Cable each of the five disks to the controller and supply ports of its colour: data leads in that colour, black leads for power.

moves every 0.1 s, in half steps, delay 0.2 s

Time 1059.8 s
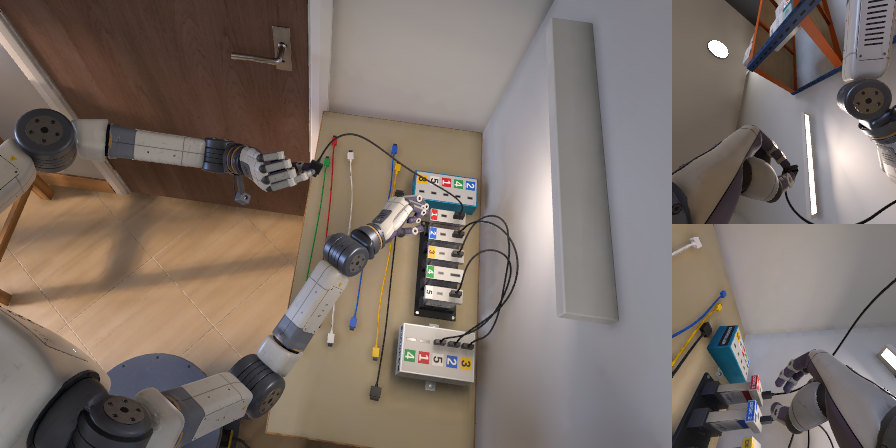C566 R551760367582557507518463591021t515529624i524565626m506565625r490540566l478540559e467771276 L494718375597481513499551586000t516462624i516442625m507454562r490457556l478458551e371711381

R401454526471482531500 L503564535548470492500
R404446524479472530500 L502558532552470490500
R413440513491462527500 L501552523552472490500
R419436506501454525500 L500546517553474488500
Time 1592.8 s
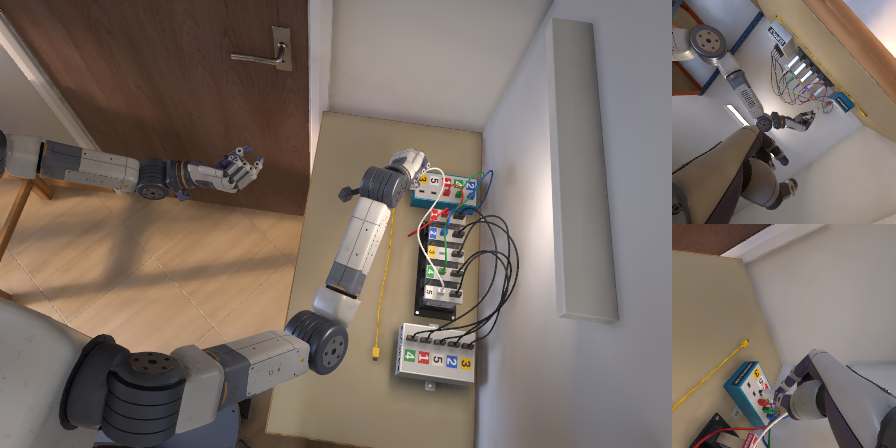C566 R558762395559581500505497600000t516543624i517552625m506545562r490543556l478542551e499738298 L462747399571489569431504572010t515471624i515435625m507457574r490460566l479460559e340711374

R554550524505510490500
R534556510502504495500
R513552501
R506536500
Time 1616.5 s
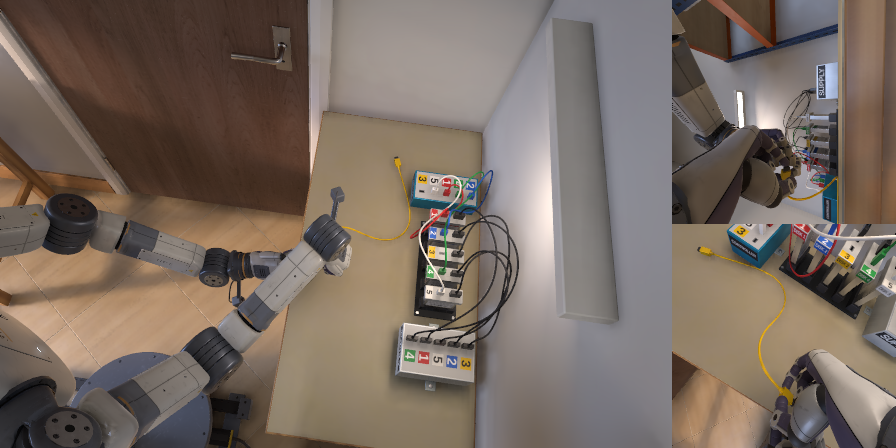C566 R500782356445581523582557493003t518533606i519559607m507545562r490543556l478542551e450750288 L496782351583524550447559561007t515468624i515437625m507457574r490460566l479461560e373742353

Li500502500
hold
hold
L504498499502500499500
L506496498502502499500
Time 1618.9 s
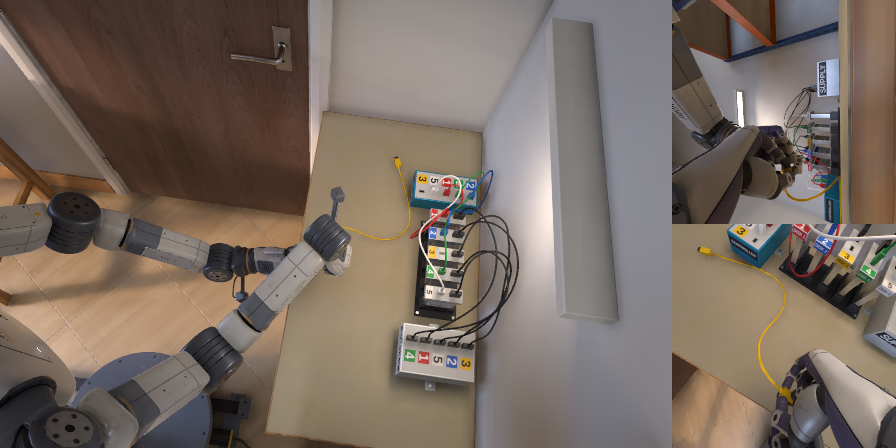C566 R500782356445581523582557493003t518533606i519559607m507545562r490543556l478542551e450750288 L499781354584523549448559562000t515461624i515438625m507457574r490460566l479461560e375740353

R500500500 Lm500500497r500500497l501499497
Lt502484494m500500497r500500497l501500497
Lm500500497r500500497l500500498
Lm500500497r500500497l500500498
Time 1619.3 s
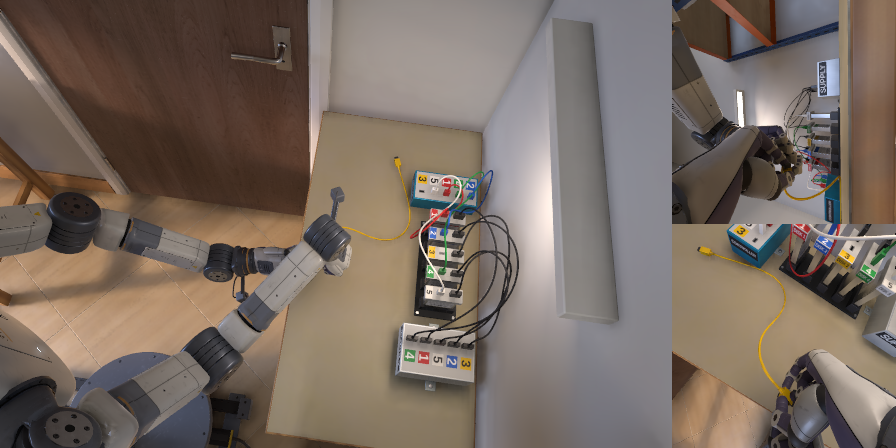C566 R499782356445581523582557493003t518533606i519559607m507545562r490543556l478542551e450750288 L499780354584523549448559562000t515460624i516441625m507457571r490460563l479460556e375740353

Lm500500497r500500497l500500498
hold
Lm500500497r500499498l500499498
hold
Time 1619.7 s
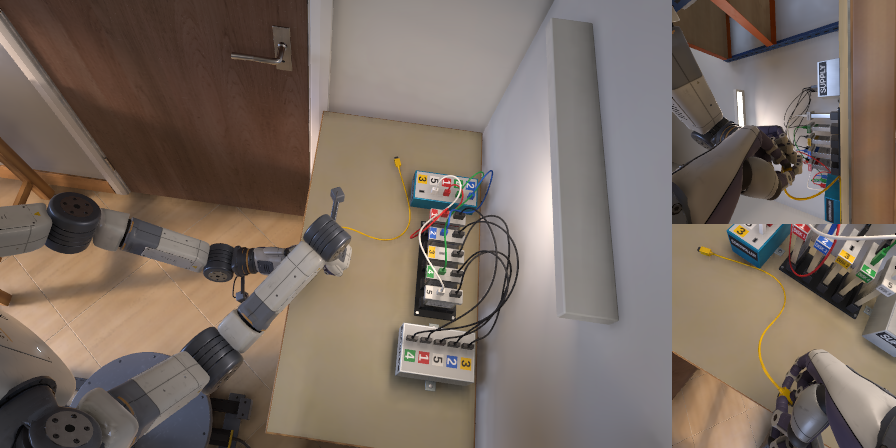C566 R499782356445581523582557493003t518533606i519559607m507545562r490543556l478542551e450750288 L499780354584523549448559562000t515460624i516441625m507456567r490460559l479460553e375740353

hold
Rt500504498i500496498 Lm500499498r500499499l500499499
Rt501500500i500499500
Rt500498500i500502500
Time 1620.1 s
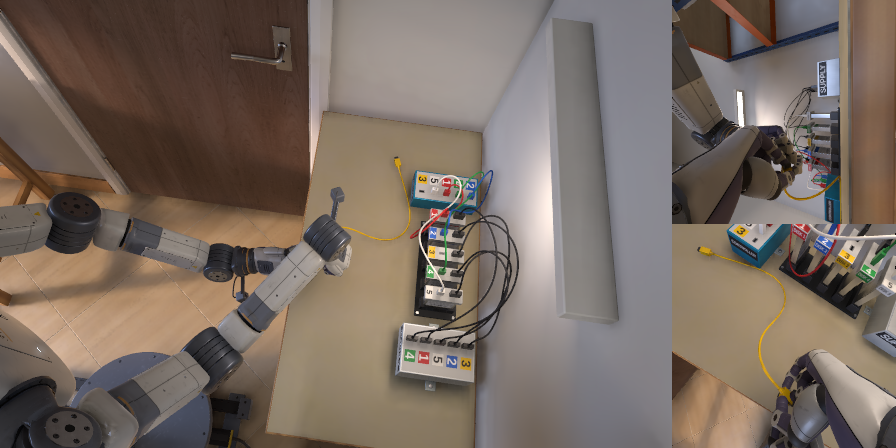C566 R499782356445581523582557493003t518533606i519559607m507545562r490543556l478542551e450750288 L499780354584523549448559562000t515460624i516441625m507456565r490459558l478459552e375740353

Rt500495502i500504500 Lr499499499
Rt499492500i499508500m500499503r500499502l500499501
Ri499508500m500499506r501496503l501498505
Rt499497499i499505500r500499505l500499503 Lr500498499
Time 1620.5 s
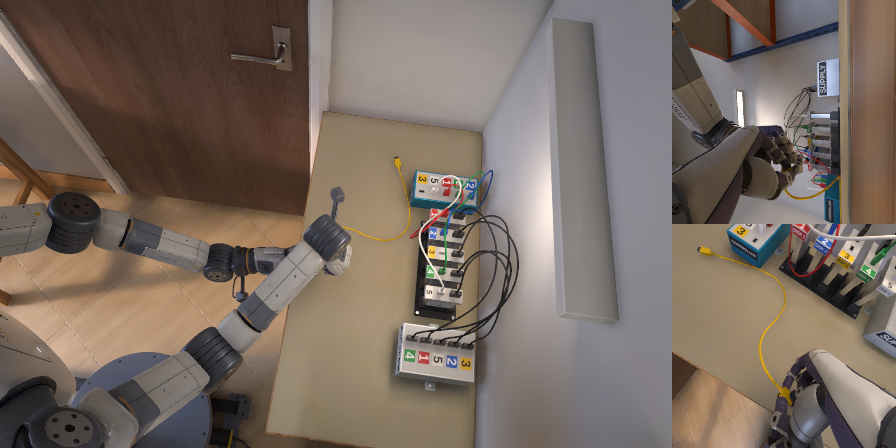C566 R500782356445581523582557493009t518530607i518562607m507545562r490543556l478542551e450750288 L498781354584523549448559562000t515460624i516441625m507455563r490458557l478459551e375740353

Rm500500506r500499503l501498505
R505492496m500500506r500501505l500500503
R516478492502498499500e527496485
R529464480507494495500r500501503l500500502e545498466
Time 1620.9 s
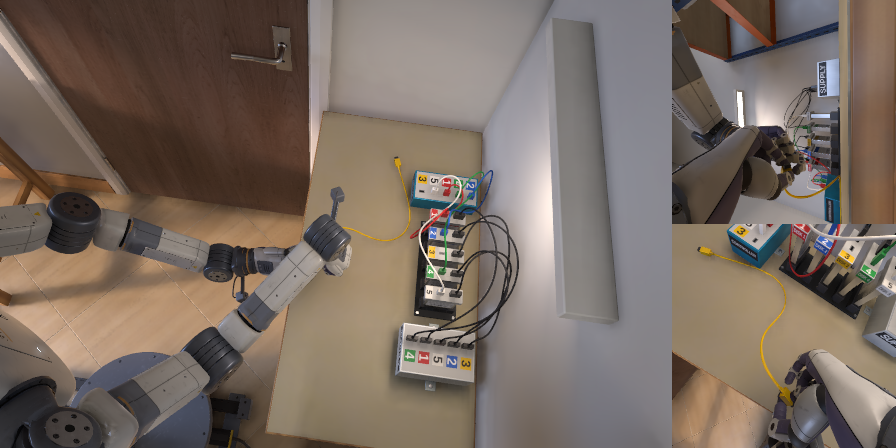C566 R499781356445581523582557493016t517525607i517568607m507544570r490541561l478540556e450750288 L499781353584523549448559562000t515460624i516441625m507455563r490457556l478459551e375740353

R538456466512490491500m500500501r500500502e553502443 L500500500
R539460452518484485500e549512421 L503490501497498499500
R532472445524476478500l501500501e528524407 L504474505490498495500
R523486444525474477500r500499501e506530410 L508452510482496492500
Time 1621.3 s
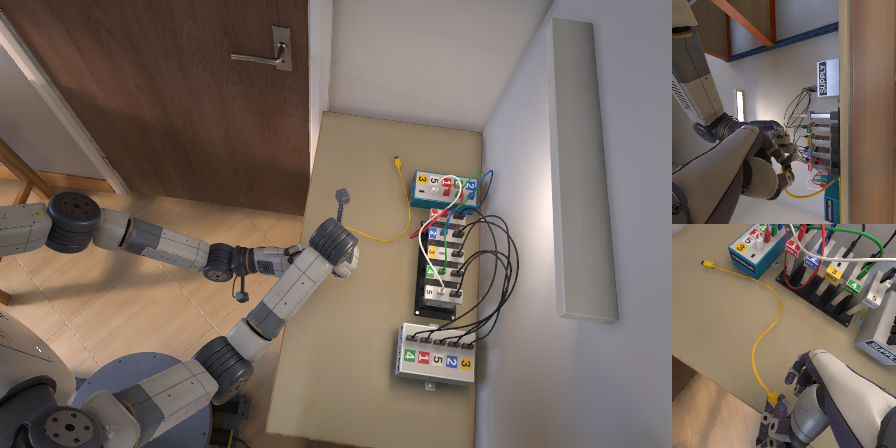C566 R506774351448582524584554500016t517525607i517568607m507544574r490541565l478540558e459750278 L499780354584523549448559562000t515460624i516441625m507455563r490457556l478459551e375740353

R515496451524476480500l501499501 L512430515473494487500
R509502462521480483500 L515414518468494484500
R506504472516486487500 L516404519465494481500
R504504483510492492500 L515396518462496480500
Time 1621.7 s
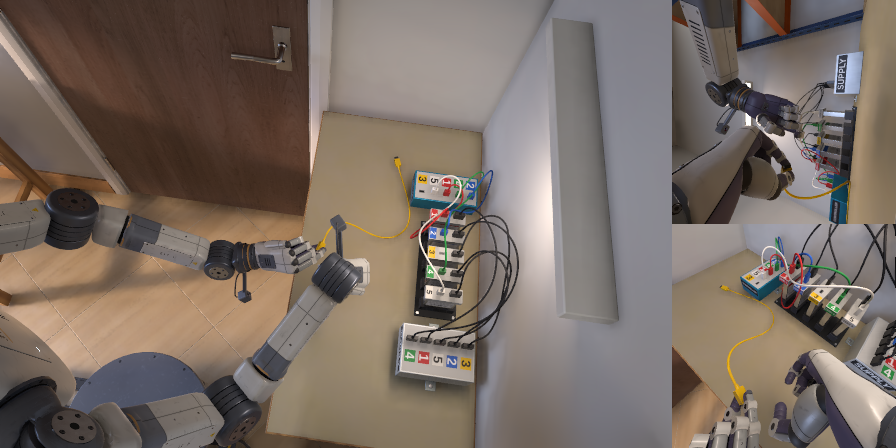C566 R510772341456585530590538522016t517525607i517568607m507544574r490540566l479539560e459756262 L500770356584525549450570550000t515460624i516441625m507455563r490457556l478459551e374739356

R502502493 L515394516462498480500e500484517
L514394514462500480500e507474523
R500500500500500500500 L515394511464500480500e515462528
L514392509465502481500e519454531
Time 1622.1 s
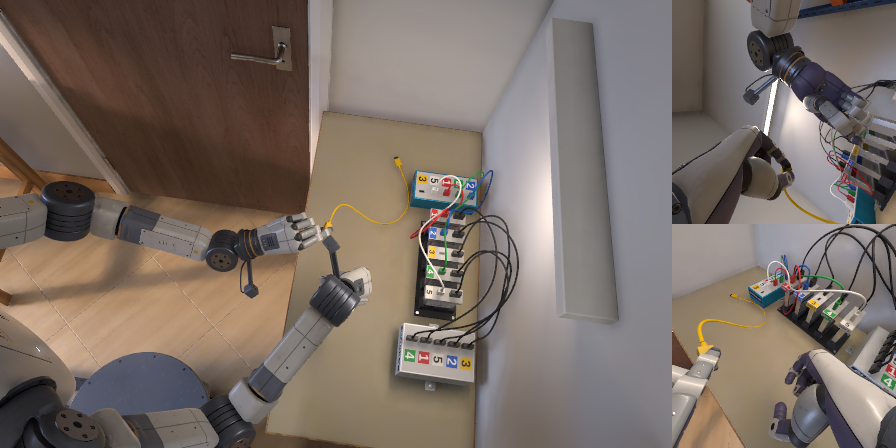C566 R511772338459585533590532529016t517525607i517568607m507544574r490540566l479539560e458757258 L504749359586526544459586529000t515460624i516441625m507455563r490457556l478459551e374736360

L516392507467506481500e518450530
L512392504467508481500e520444529
L511392502469508480500e519448522
L511390500469510480500e519444521
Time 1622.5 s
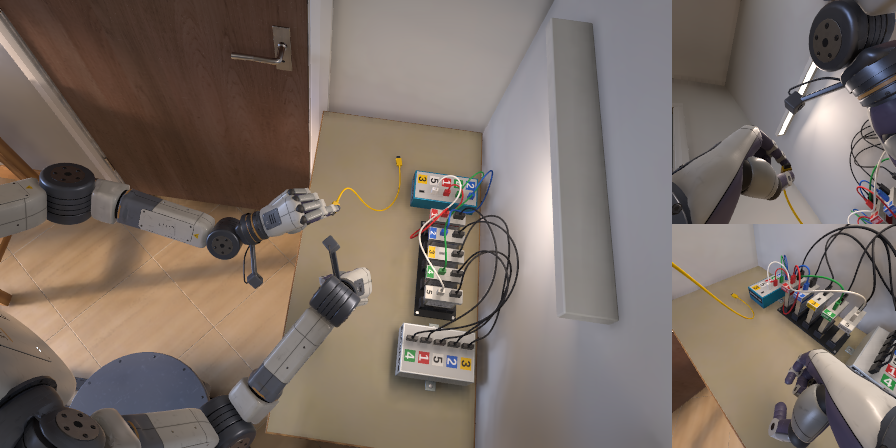C566 R511772338459585533590532529016t517525607i517568607m507544574r490540566l479539560e458757258 L507728360590525535471596507000t515460624i516441625m507455563r490457556l478459551e377726366

L512390498470512479500e519446516
L512390498473514480500e520438518
L511392496473514480500e518446512
L509396495476514482500e516450509
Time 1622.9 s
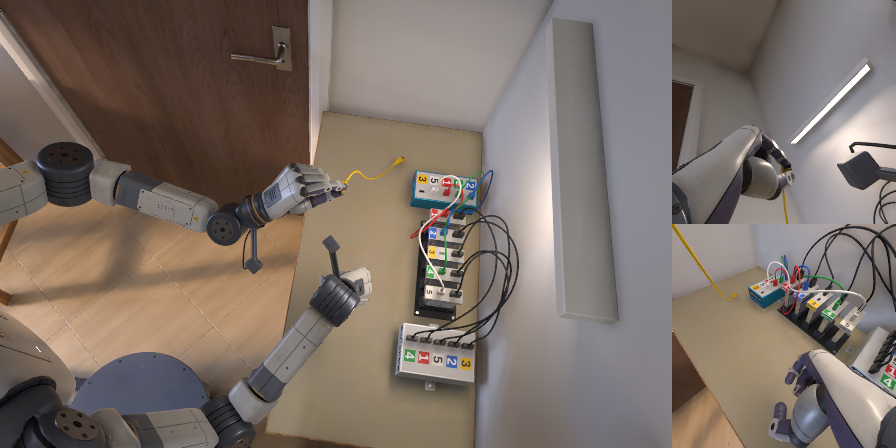C566 R511772338459585533590532529016t517525607i517568607m507544574r490540566l479539560e458757258 L509705360596518523484598487000t515460624i516441625m507455563r490457556l478459551e381714370

L508404493478516483500e516448507
L506420493483514485500e515454505
L504442494489510487500
L502464495493506492500
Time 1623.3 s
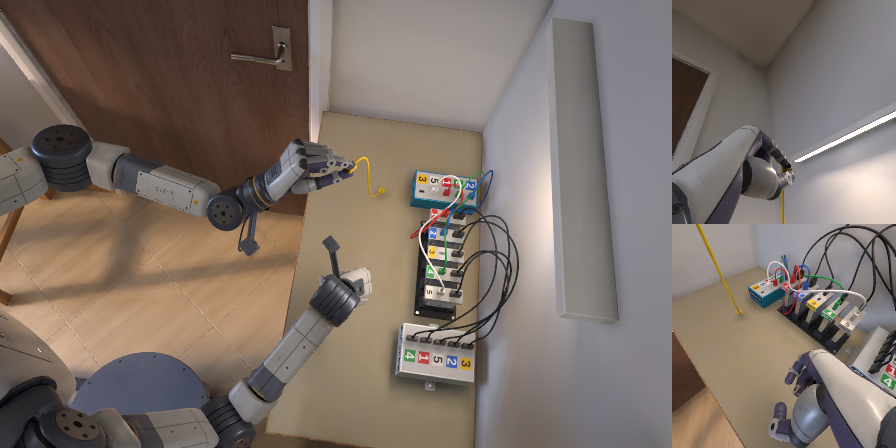C566 R511772338459585533590532529016t517525607i517568607m507544574r490540566l479539560e458757258 L511684358599509510494596472000t515460624i516441625m507455563r490457556l478459551e384704371

R500500500
L500496500
L500500500
hold
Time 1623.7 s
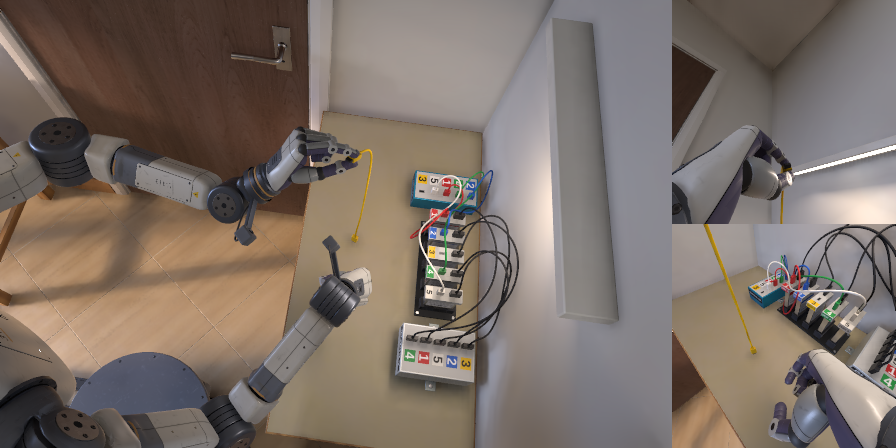C566 R511772338459585533590532529016t517525607i517568607m507544574r490540566l479539560e458757258 L512678357600505506497595468000t515460624i516441625m507455563r490457556l478459551e385703371

hold
Lt503485494
hold
hold
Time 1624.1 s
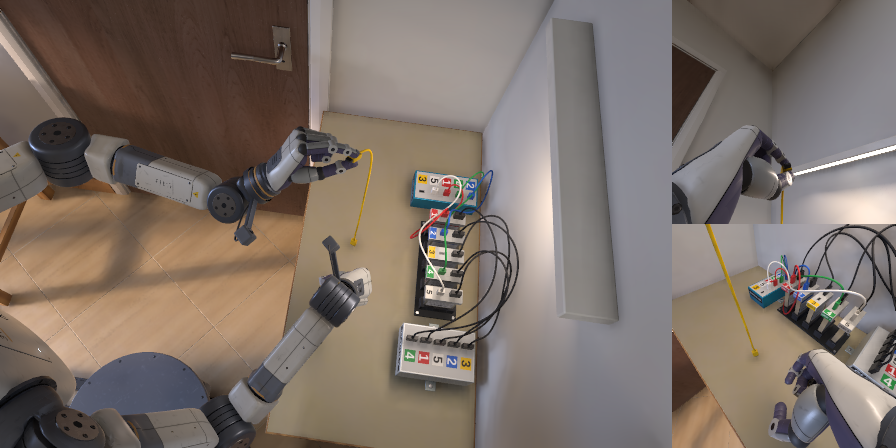C566 R511772338459585533590532529016t517525607i517568607m507544574r490540566l479539560e458757258 L512678357600505506497595468000t515460624i516441625m507455563r490457556l478459551e385703371

hold
Ri500500501
Rt501497506i499505508
Rt501486515i498518516
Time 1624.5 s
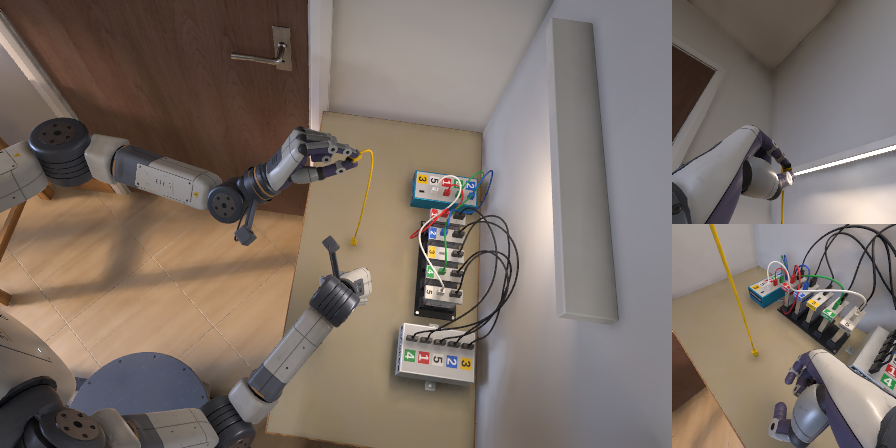C566 R511772338459585533590532529016t517525607i517568607m507544574r490540566l479539560e458757258 L512678357600505506497595468000t515460624i516441625m507455563r490457556l478459551e385703371

Rt500472517i498530515
Rt500468510i500529507
Rt498477502
Rt497489498i500507498
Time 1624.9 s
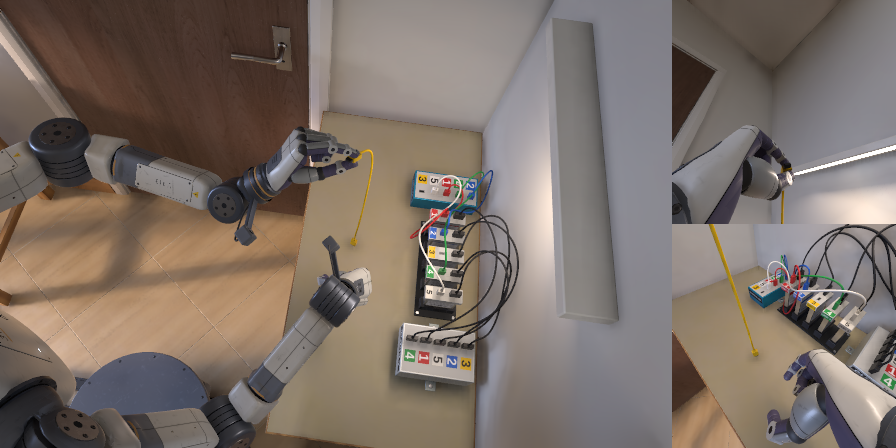C566 R511772338459585533590532529049t518505624i515594625m507544574r490540566l479539560e458757258 L512678357600505506497595468000t515460624i516441625m507455563r490457556l478459551e385703371

hold
Ri500501500
hold
hold
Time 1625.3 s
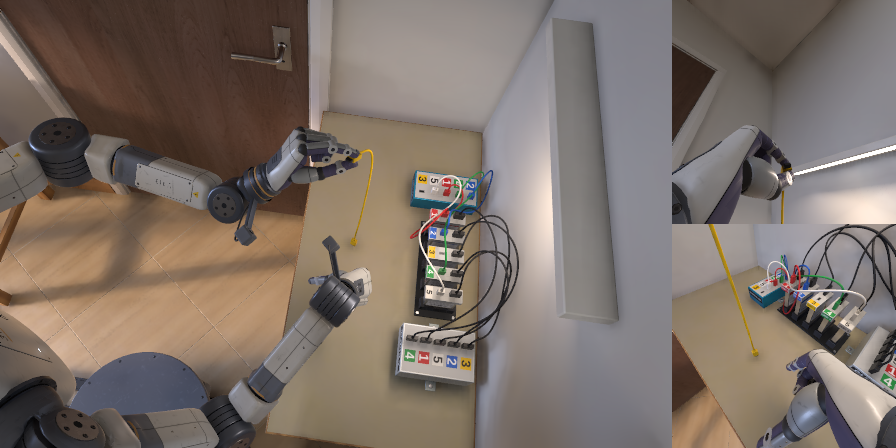C566 R511772338459585533590532529070t515488623i515603625m507544574r490540566l479539560e458757258 L512678357600505506497595468000t515460624i516441625m507455563r490457556l478459551e385703371

hold
R493504509500494494500t500517502i500489502
R486508518497488486500i500484502
R475514529494482479500t500515501i499485501
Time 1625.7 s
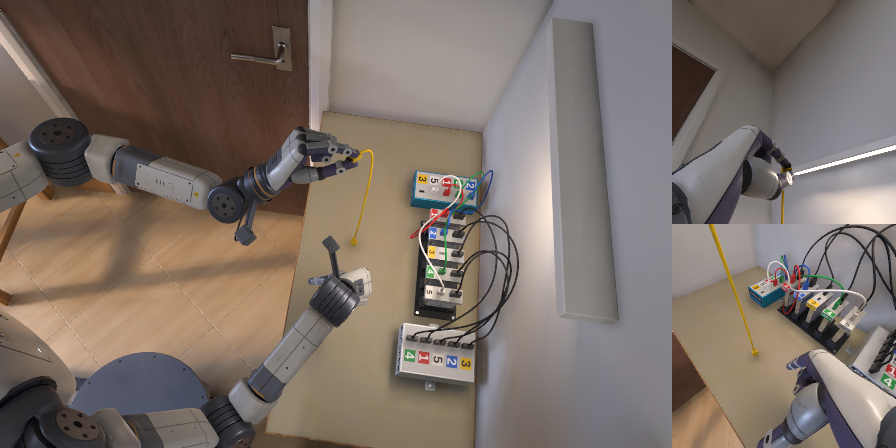C566 R511772338459585533590532530071t515489623i515605624m507544574r490540566l479539560e457757258 L512678357600505506497595468000t515460624i516441625m507455563r490457556l478459551e385703371

R471516537492476473500t500510500i500489500
R469518542488472470500t500511500i500490500
R471518546488470468500t500512500i500490500
R473516547487470466500t500510500i500489500
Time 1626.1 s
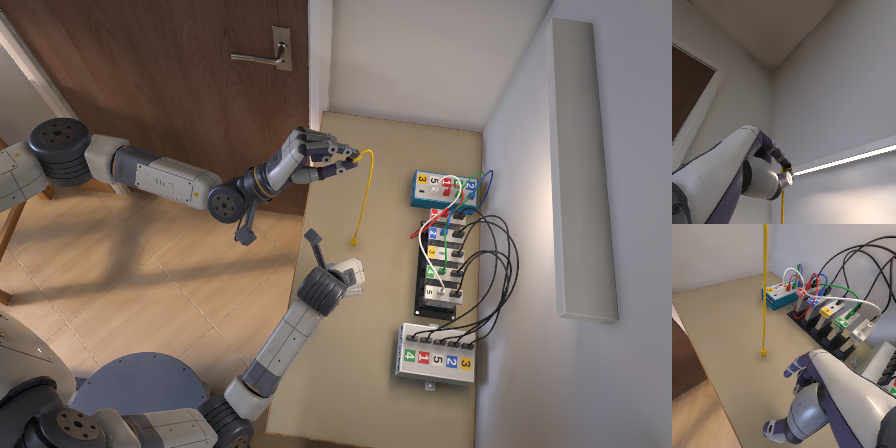C566 R506776344469592523589519541042t515508625i515586626m507544574r490540566l479539560e457758259 L512678357600505506497595468000t515460624i516441625m507455563r490457556l478459551e385703371

R478514547485470467500t500509500i500488500
R481510546483470468500t500507500i500494500
R486510546481472467500t500503500i500495500
R494504545479472467500t500501499i500496499
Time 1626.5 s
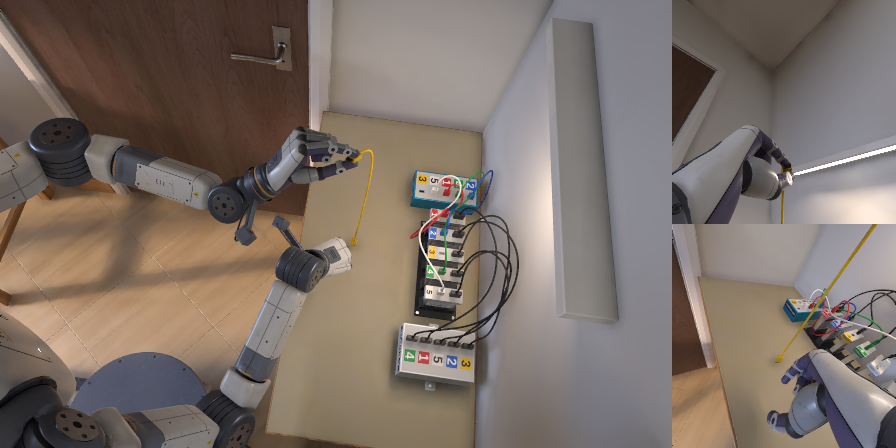C566 R502779353488599508581505558022t515521625i515572626m507544574r490540566l479539560e458756262 L512678357600505506497595468000t515460624i516441625m507455563r490457556l478459551e385703371

R500502545477474468500t500501500i500498500
R508498542475474469500t500501500
R512494542473476470500t500501500i500501500
R519492542473478470500
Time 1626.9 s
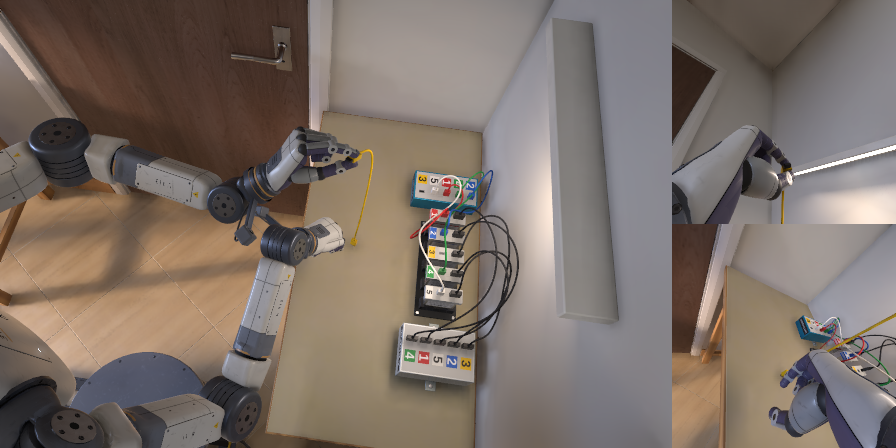C566 R502780361510599492569499572018t515523625i515569626m507544574r490540566l479539560e461752270 L512678357600505506497595468000t515460624i516441625m507455563r490457556l478459551e385703371

R524494540471478469500
R531500535471478469500
R536506531471480470500
R540520519475482475500
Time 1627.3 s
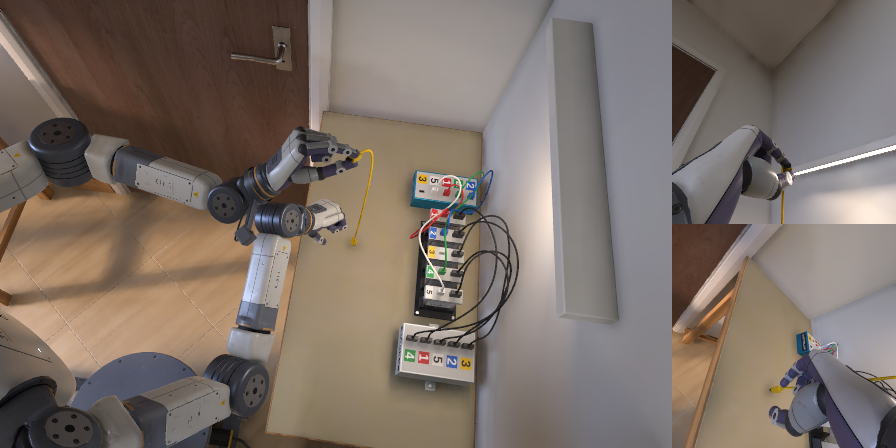C566 R508778369533591476556501583017t515524624i515569625m507544574r490540566l479539560e464745281 L512678357600505506497595468000t515460624i516441625m507455563r490457556l478459551e385703371

R542532509481486479500
R535534497489492487500
R524528495496496495500
R511516496
